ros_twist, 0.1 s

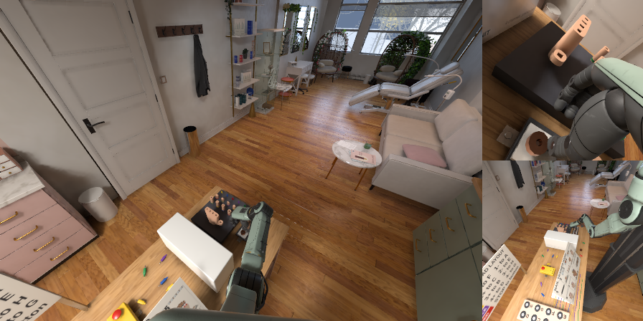R 83 -599 896, 1 -1 -100, 86 -51 1, 38, tips 17 28 148, 31 86 150, 8 86 150, -14 49 80. Base. Head -86 40. Camera 38 -84 1817, 5 -76 -64, -100 -7 0

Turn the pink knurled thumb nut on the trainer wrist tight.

twist: {linear: {x: 0.055, y: -0.028, z: -0.002}, angular: {x: 0.00, y: 0.00, z: 0.00}}
gripper: {position: 0.046}
thumb: {thumb_x: 0.000, thumb_y: 0.000, thumb_z: 0.000}
index: {index_x: 0.000, index_y: 0.000, index_z: 0.000}
middle: {middle_x: 0.007, middle_y: 0.010, middle_z: 0.000}
ring: {ring_x: 0.000, ring_y: 0.000, ring_z: 0.000}
cmd_vel: {linear: {x: -0.002, y: 0.000}, angular: {z: -0.01}}
head: {pan: 0.00, tilt: 0.00}
